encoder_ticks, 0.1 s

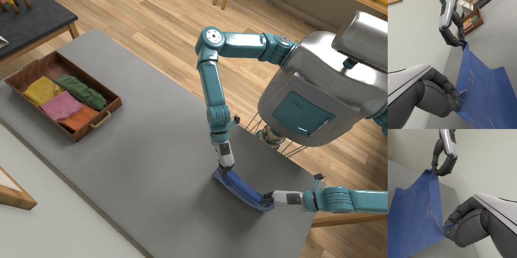R joints 109 48 -111 99 101 -34 -6, 543 -156 1026, 7 8 -99, 61 78 11, 0, tips 15 42 122, 21 55 124, 4 54 123. L joints 103 35 -105 95 94 -35 1, 542 59 1018, 6 -10 -99, -53 84 -11, 0, tips 16 -43 122, 20 -57 124, 4 -58 124. Torso joints 330. Base. Camera 870 -165 1792, -45 -19 -87, -58 80 12
3287,2597,781,3175,3194,1660,1980,0,15,42,122,21,55,124,4,54,123,3218,2448,855,3126,3117,1649,2058,0,16,-43,122,20,-57,124,4,-58,124,330,0,0,2048

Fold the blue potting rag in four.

3276,2591,782,3163,3196,1665,1972,0,17,49,119,20,48,121,4,53,123,3207,2443,860,3109,3131,1647,2034,0,17,-50,119,20,-51,122,5,-56,123,330,0,0,2048
